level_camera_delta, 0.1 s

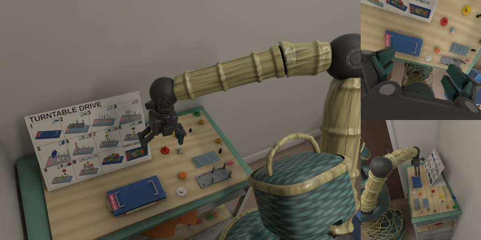R 0 785 653, 0 100 0, 93 0 38, 112. Camera 1059, 6 71 70, 100 -8 0

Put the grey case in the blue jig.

hold
